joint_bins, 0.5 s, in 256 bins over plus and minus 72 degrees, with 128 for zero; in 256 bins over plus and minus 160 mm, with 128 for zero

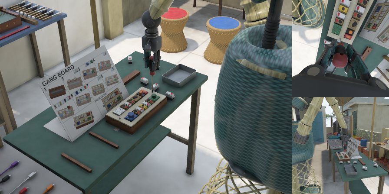R joints 155 6 9 126 -19 -31 116, 586 -183 1015, 0 -1 -100, 100 -7 0, 30. Torso joints 641. Base. Camera -110 1146 1905, 39 -71 -59, -88 -47 -2

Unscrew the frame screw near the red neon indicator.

122 150 143 128 88 115 57 1 129 128 128 128
